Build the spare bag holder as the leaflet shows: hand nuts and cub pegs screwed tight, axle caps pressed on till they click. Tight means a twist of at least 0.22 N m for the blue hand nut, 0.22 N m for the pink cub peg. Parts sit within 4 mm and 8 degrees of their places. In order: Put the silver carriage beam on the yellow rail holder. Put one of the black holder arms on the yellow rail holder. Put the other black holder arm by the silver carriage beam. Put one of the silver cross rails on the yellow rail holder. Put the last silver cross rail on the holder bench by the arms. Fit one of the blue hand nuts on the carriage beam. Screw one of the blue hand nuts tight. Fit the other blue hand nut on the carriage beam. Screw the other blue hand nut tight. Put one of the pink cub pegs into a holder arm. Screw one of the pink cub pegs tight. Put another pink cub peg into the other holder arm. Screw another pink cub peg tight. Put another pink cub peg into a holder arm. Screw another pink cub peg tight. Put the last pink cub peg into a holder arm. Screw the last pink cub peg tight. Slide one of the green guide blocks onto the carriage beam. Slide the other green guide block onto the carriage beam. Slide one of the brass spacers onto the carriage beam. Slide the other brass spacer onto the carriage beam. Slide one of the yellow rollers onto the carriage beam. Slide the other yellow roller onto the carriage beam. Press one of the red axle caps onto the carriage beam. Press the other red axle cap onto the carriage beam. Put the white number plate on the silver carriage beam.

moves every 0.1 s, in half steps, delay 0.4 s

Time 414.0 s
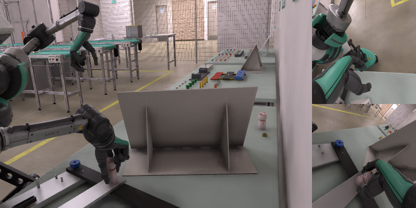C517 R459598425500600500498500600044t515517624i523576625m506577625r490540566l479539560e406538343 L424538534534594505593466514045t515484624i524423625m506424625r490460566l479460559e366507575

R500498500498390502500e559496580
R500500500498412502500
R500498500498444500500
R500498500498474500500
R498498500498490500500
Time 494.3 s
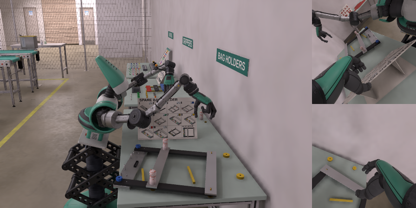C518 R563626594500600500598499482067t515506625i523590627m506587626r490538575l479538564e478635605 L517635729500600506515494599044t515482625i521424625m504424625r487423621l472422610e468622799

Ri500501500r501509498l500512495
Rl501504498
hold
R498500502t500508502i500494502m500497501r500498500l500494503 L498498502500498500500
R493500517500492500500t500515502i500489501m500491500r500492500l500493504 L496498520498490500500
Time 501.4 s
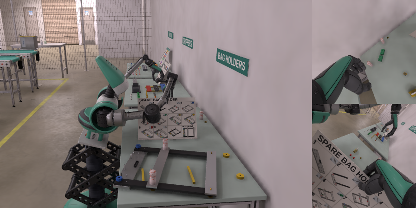C518 R518647734501600500478500598011t515532624i521556626m504560625r488556622l472558609e495642647 L504631839500600501400500495044t515482625i521424625m504424625r487423621l472422610e419640832

Rt500508498i500496499m500499499r500498500l501497500
Rt501509498i500494499
Rt501509498
Rt501509498i499495499
Rt501511497i499494498m500499500
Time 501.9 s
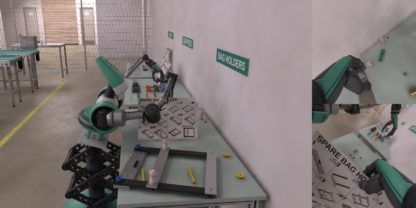C518 R518647734501600500478500598006t515532625i521555625m504552625r488551622l472553609e495642647 L504631839500600501400500495044t515482625i521424625m504424625r487423621l472422610e419640832

Rt501512497
Rt501513496i499493497
hold
Rt501515495i500492497m500499499l501498499
R500498498
R501496492t501517494m500499499
R499490484i499491497m500499500
R500486474t501518493i498490496
R501482464t502520493i498489496m500498500r500499500
R502478454t502521492i499488495m500497499
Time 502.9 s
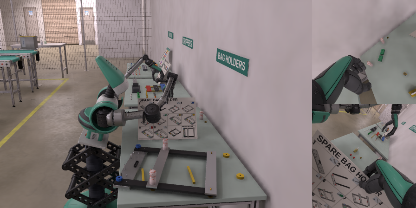C518 R518647734501600499478501598002t515535624i522553625m504551623r488549622l472551610e495642647 L504631839500600501400500495044t515482625i521424625m504424625r487423621l472422610e419640832

R503476444
R501476440t502522492i499486495m500496498r501495498e493496457
R501480442e491496457
R502484448t502523490i498484493m500495497l500499500
R501490460t502525489i498483493m501494498r500496498
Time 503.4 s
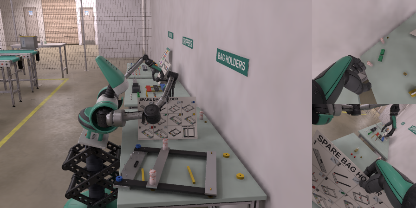C518 R519643726501600499478501598000t515537624i521552625m504551624r488549622l472551609e495642643 L504631839500600501400500495044t515482625i521424625m504424625r487423621l472422610e419640832

R500492476t502527488i496483492
R499494488
R500496496t502529487i500482492m500494497r501496498l500499500
hold
Rt501531485i496482491m500494496
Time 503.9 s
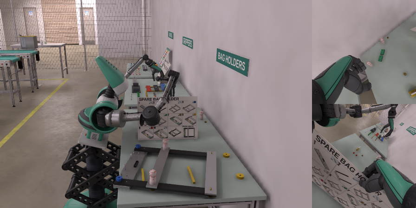C518 R519639713501600500478500598000t516538624i522551626m504550624r488547622l473550609e493641634 L504631839500600501400500495044t515482625i521424625m504424625r487423621l472422610e419640832

Rt502531484i498480490l500499500
R498494500
R498488500t502533483i497478489m501493496
R498480500
R498472500t502534482i498477488m500492496
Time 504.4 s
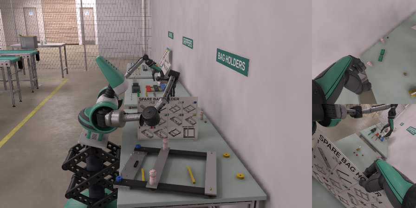C518 R519639711501600500478500598000t516538624i521551626m504549624r487546621l473549609e493641633 L504631839500600501400500495044t515482625i521424625m504424625r487423621l472422610e419640832

R498460500
R498448500t502535481i497476488r501496498
R498440500500506500500
R500434500500516500500
R498444502500528500500
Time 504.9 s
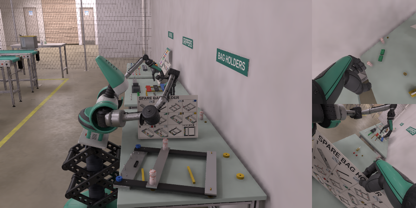C518 R519635711501600500478500598000t516539624i521551626m504549624r487547621l473548609e493639634 L504631839500600501400500495044t515482625i521424625m504424625r487423621l472422610e419640832

R498462502500540500500
R498478500500546498500t501535481i497476487m502492495e490484475
R500486500500548498500e488486471
R498492500500546500500e488484473
R498494502502546500500
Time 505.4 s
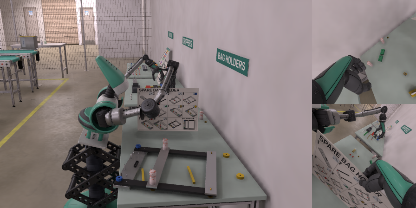C518 R519621712500600500492500600000t516539624i521551626m502549624r488546621l473548609e491629637 L504631839500600501400500495044t515482625i521424625m504424625r487423621l472422610e419640832

R498496502502546500500
R498498502500548500500
R500500502500548500500
R498504502500546498500
R498510502500546498500
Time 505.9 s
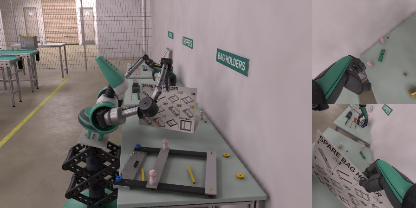C518 R519619712500600500533500594000t516538624i522551626m502548623r488546621l473548609e489626631 L504631839500600501400500495044t515482625i521424625m504424625r487423621l472422610e419640832

R498516502500546500500t500535481i497476487m503491495r501497499
R498524502500538500500
R498534502500524500500
R498536500500510500500t499535481m500492496
R500530500e499512486
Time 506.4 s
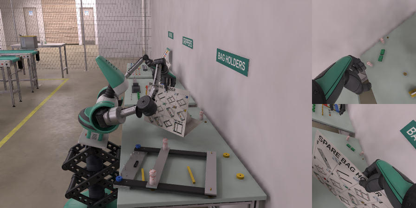C518 R519620712501600500565500576000t516538624i522551626m502548623r488546621l473548609e487624629 L504631839500600501400500495044t515482625i521424625m504424625r487423621l472422610e419640832

R500518498
R498510500
hold
R498500500
hold
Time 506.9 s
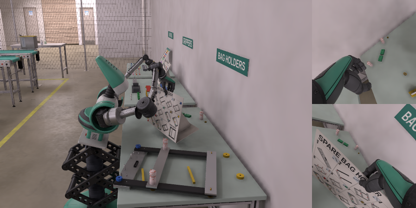C518 R519628713500600500579500562000t516538624i521551626m506549624r488546622l473548609e487626626 L504631839500600501400500495044t515482625i521424625m504424625r487423621l472422610e419640832

hold
R500508500
R500518500500498500500
R500526500
R502528498500496500500
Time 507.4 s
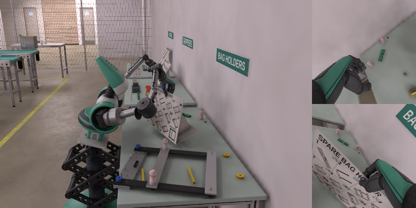C518 R519630713500600500579500562000t516538624i521551626m506549624r488546622l473548609e487626626 L504631839500600501400500495044t515482625i521424625m504424625r487423621l472422610e419640832

R500526498
R500522500
R498512500
R500508500
R508504505
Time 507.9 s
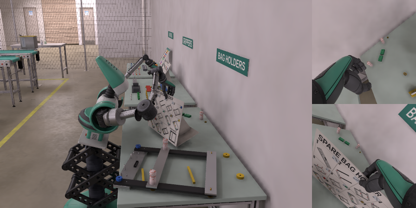C518 R519635713500600500578500563000t516538624i521551626m506549624r488546622l473548609e487629624 L504631839500600501400500495044t515482625i521424625m504424625r487423621l472422610e419640832

R519504510i497475487m499491495r500497498
R529508516
R536512521
R542516524
R546518524
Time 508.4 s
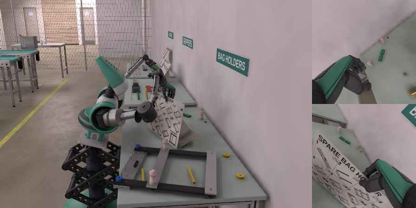C518 R520639713500600500577500564000t516538624i521551626m506549624r488546622l473548609e488631623 L504631839500600501400500495044t515482625i521424625m504424625r487423621l472422610e419640832

R546522524e508504523
R544524524
R538524521
R535522519i497476487m498492495l502499499
R525520514
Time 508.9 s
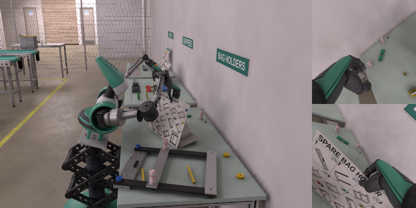C518 R529642718499600499577501564000t516538624i521551626m507549624r487547622l473548609e490632630 L504631839500600501400500495044t515482625i521424625m504424625r487423621l472422610e419640832

R517516509
R510510505
hold
hold
Rt498537481
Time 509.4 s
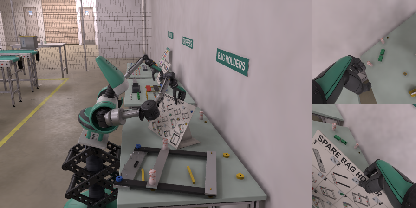C518 R538646723497600499577503563000t516537624i521552626m504548624r487547622l473549609e492633636 L504631839500600501400500495044t515482625i521424625m504424625r487423621l472422610e419640832

R500506500t498528488i498480491m501494496r501498499l501498499
R498506498t499510497i499493498m500498499r500499500l500499500
R494504498t500499500i500501500m500501500r500501500l500501500
Rt500499500m500501500r500501500
Rt500498500i500499499m500502500r500502500l500502500
R498500498t500499499i500501499r500503500l500503500
R498496498t499496500i500507500m500507500r500507500l500505500
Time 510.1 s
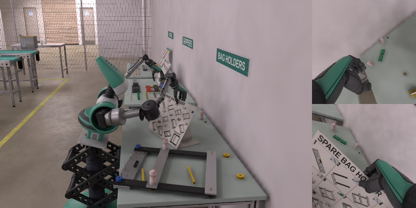C518 R539647724497600499577503563000t516536624i521554626m504549624r487547622l472550610e492633637 L504631839500600501400500495044t515482625i521424625m504424625r487423621l472422610e419640832

R500490500t499490500i500514500m500513501r500515500l501514500
R500482500t499486500i500516499m500518501r500518500l499518500
R498470500t499486500i500515499m500514500r501519500l500516500
R498460500t500492500i500509500m500513500r501513500l501510500
R500454500t500497500i500504500r500508500l500508499
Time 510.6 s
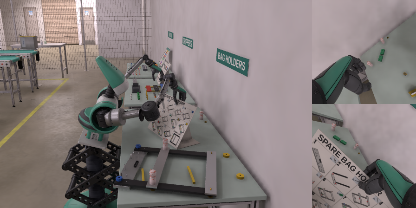C518 R539647723500600500577500564007t516532624i521557626m504553624r487551622l473554610e492634635 L504631839500600501400500495044t515482625i521424625m504424625r487423621l472422610e419640832

R500456500
R498468500
R500482498
R500492498
hold
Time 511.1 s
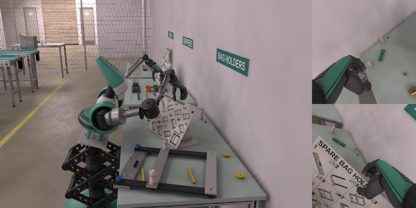C518 R539639723500600500577500564044t515517624i521576625m504575625r488576622l473576610e492630638 L504631839500600501400500495044t515482625i521424625m504424625r487423621l472422610e419640832

hold
hold
Lt500503500i501496501m500498500r500501500
Lt499512501i501487502m501491501r501512496l501506499
Lt500522500i502477500m502480501r502532476l504524491
Lt500525498i502478498m502475500r502534456l507538471
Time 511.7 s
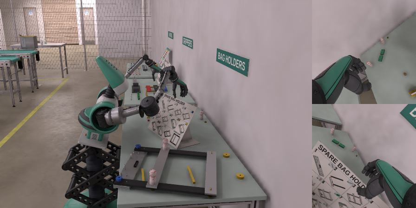C518 R539635723500600500577500564045t515517624i521576625m504576625r487577622l472579609e491628639 L504631839500600501400500495044t515482625i521424625m504424625r487423621l472422610e419640832

R500498500 Lt500518497m502480498r504519454l506530457
Li501493498r501504471l503512465
Lm500496499r500500489l500501480
Lm500499500r500500497l500499493
Lr500500498
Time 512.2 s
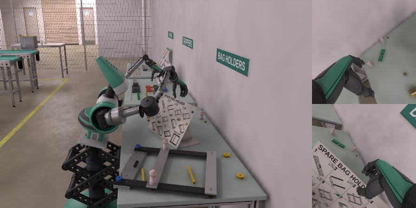C518 R539635723500600500577500564045t515517624i521576625m504576625r487577622l472579609e491628639 L504631839500600501400500495092t515507624i523399626m506400626r490459586l477456589e419640832

Ll500500499
L502502500500498500500t500491501i500507501m500504500l500500499
L516512505500494498500t500486501i500512501m500509500
L533528511498490498500t500483501i500515501m500513500
L555548517498484498500t500485500i500512500m500513500e506498497
L572564522500478500500t500493500i500512500m500513500
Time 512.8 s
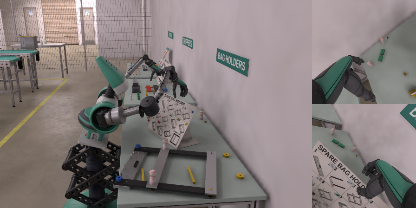C518 R539634723500600500577500564045t515517624i521576625m504576625r487577622l472579609e491628639 L504631839500600501400500495096t515512623i524395624m506394625r490460566l478461560e419640832

L580570527500474500500t500494500i500505500m500512500
L584576527500474500500i500504500m500505500
L584574527502474498500t500499500i500501500m500499500
L582574527502474498500t500494500i500504500m500501500l501500499
L582572525502474498500t500499500i500501500l501500500
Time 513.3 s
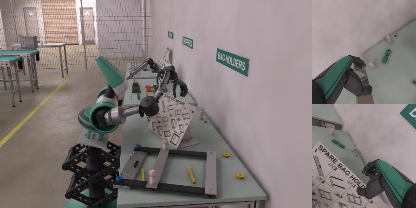C518 R539634723500600500577500564045t515517624i521576625m504576625r487577622l472579609e491628639 L517642843500600500402500482062t515491624i523416625m506413625r490460566l478461560e421640832

L582574525500474498500t500495500i500502500m500503500
L580578525500476498500t500502500i500499500e564500475
L574580524502476498500e567502471
L561576519502480498500e556506473
L545572514502486498500
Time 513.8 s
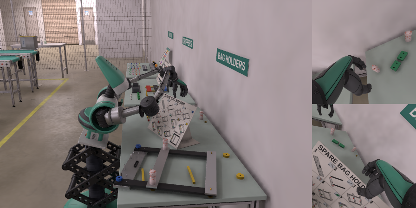C518 R539634723500600500577500564045t515517624i521576625m504576625r487577622l472579609e491628639 L538661849500600499408499460053t515486624i523419625m506418625r490460566l479461559e434639829

L525558510502492498500
L510544505
L500528500
L498516500
L500508500
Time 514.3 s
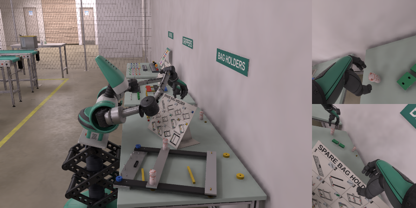C518 R539635723500600500577500564045t515517624i521576625m504576625r487577622l472579609e491628639 L554682854500600499416499445054t515488624i523418625m506418625r490460566l479461560e451641822

L500504500
hold
hold
hold
L500514498498500500500
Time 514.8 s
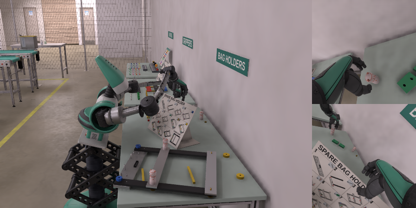C518 R539634723500600500577500564045t515517624i521576625m504576625r487577622l472579609e491628639 L554687854500600499417500445054t515488624i523418625m506418625r490460566l479461560e450643823

L500530498
L500546500
L500550500
L500548500
L500538500
L498526500
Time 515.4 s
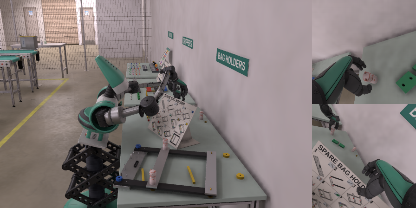C518 R539634723500600500577500564045t515517624i521576625m504576625r487577622l472579609e491628639 L554691854500600498417499445054t515488624i523418625m506418625r490460566l479461560e450644823

L500516500
L500510500
hold
hold
L498500500
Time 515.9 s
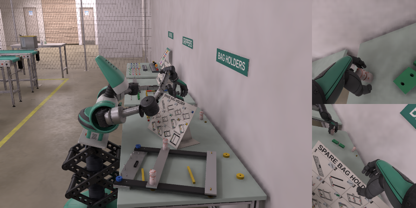C518 R539634723500600500577500564045t515517624i521576625m504576625r487577622l472579609e491628639 L554702854500600498417499445054t515488624i523418625m506418625r490460566l479461560e450648823

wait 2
Lt500497500i500503500m500503500
Lt500491500i500508500m500508500
Lt500488500i500512500m500512500
Lt500489500i500512500m500512500
Lt500491500m500510500
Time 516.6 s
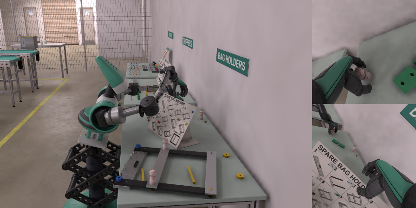C518 R539634723500600500577500564045t515517624i521576625m504576625r487577622l472579609e491628639 L554703854500600498417499444054t515488624i523419625m506419625r490460566l479461560e450648823

Lt500498500i500505500m500505500
Lt500502500i500501500m500500499
Lt501488497i499507498m500506497r500500499l500500499
Lt503473491i498513496m499512495r500500497l500500497
Lt503470489i498514495m499513495
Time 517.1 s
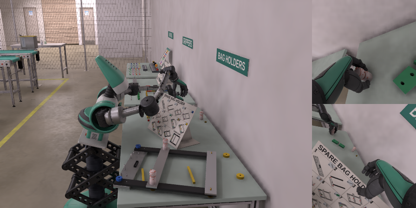C518 R539634723500600500577500564045t515517624i521576625m504576625r487577622l472579609e491628639 L554703854500600498417499444027t515475624i524433626m506434626r490460566l479461560e450648823

Lt502479494i499510497m500510497r500500497l501500497
Lt502481494r500500497l501499497
Lt502482495m500509497
Lt501484495i499509497m500508497r500500497l500500498
Lt501485496i499508498l500500498
R498500496 L500498500t501487496i499507498m500507497r500499497l500500498
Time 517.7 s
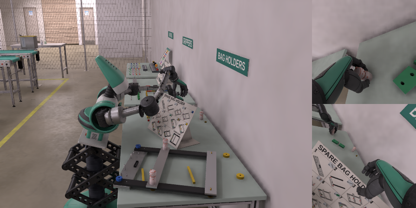C518 R539634723500600500577500564045t515517624i521576625m504576625r487577622l472579609e491628639 L554703854500600498417499445023t515472624i523435625m506434625r490460563l479461557e450648823

R496496480 L500492500l500499498
R496494455 L500484500m500506498r499499498
R492490421 L498474498t501485496m500507498r499499499l500499499
R488488397502500500500e479508416 L498464496500498500500t501484496i498508498l500499499
R485486384 L499448494500494500500t501482495i498510497m500510497r500498499e498480500
R486486382 L497434490500490500500e498472500
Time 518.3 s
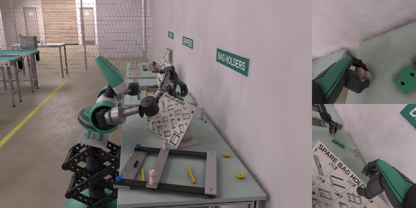C518 R539634721500600500577500564045t515517624i521576625m504576625r487577622l472579609e491628636 L554702854500600498417499445024t515473624i524435625m506435625r491459557l479460552e450648823

R485484384 L495414482500482498500e498466500
R485486384 L494406475500476500500e500466494
R487486385 L494398471500472500500e509460489
R488488383 L494398469500470502500t502480494i498511497m499511496
R488488383 L493400467500468502500t502478493i498512496m499512495
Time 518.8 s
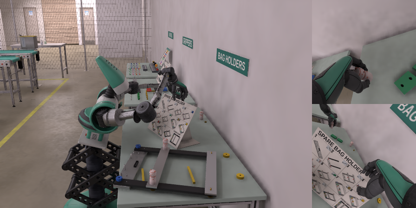C518 R536632697501600501577499564045t515517624i521576625m504576625r487577622l472579609e485631618 L554692853501600498419499442023t515473624i524435625m507435625r490457556l478459551e450644823

R485488384 L493402467500468502500t502477493
R487486387 L493400467500468500500
R487486385 L495400465500468500500i499512497
R487486385 L495400465500466500500t502478493i499511497e536446449
R485486384 L495404465502468502500t501479494m500511496
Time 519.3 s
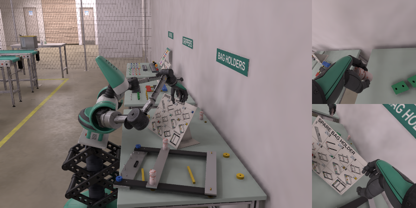C518 R533629668501600501577499564045t515517624i521576625m504576625r487577622l472579609e475635601 L553667846501600498435499424023t515473624i523435625m506435625r490457556l478459551e452635820

R485486384 L494420473502474502500t501483495i498509497m500509496
R487488385 L496448482500482502500
R489488387e471498482 L497474492t501486496i499507498m500508497
R487486387e473494488 L498490496500498500500t501489498i499506499m500506498
R485484386e479490492 L498498500t501488497
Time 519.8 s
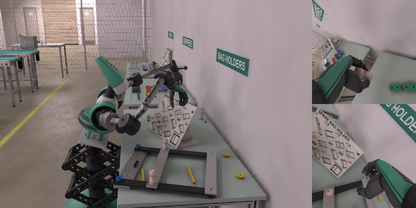C518 R530625638501600501577499564045t515517624i521576625m504576625r487577622l472579609e464638591 L551642838501600499459499409023t515473624i524435625m506435625r490457556l478459551e460623810

R485488384 Lt501487497i499506498
R487488385
R489486391
R489488415
R492492445
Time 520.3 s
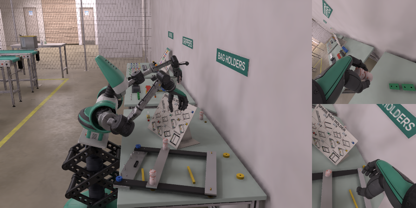C518 R527622609501600501577499564045t515517624i521576625m504576625r487577622l472579609e457637586 L550635835500600499467499406024t515474624i524435626m506435625r490457556l478459551e463619804

R496496474 L500500502
Lt501486496
Lm500507497
Li499507498
Lt501485496
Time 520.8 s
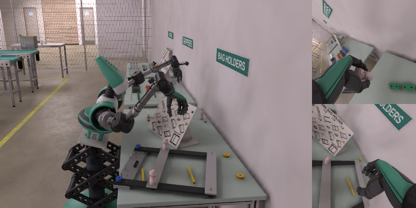C518 R525619584501600502577499564045t515517624i521576625m504576625r487577622l472579609e457633588 L551635835500600499467499406024t515474624i524435625m506435625r490457556l478459551e463620804

Lm499508497 B501495496
Li498508498 B502486490
R500502494 B504476482
Lt502485496 B505467475
B507457468
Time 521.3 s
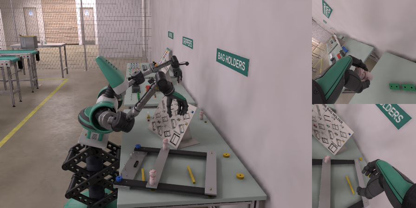C518 R525619584501600501577499564045t515517624i521576625m504576625r487577622l472579609e458633588 L551636836500600499467499406024t515474624i524435625m507435625r490457556l478459551e463620804

B507449463
B508442457
B509436452
B510431449
B509429447
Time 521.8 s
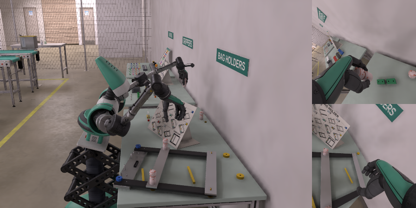C518 R518619558501600500582499557045t515517624i521576625m504576625r487577622l472579609e450633564 L565636807500600499459499409023t515474624i524435625m506435625r490457556l478459551e477620778

B509427446
B509427446
B509429448
B509433450
B509438454
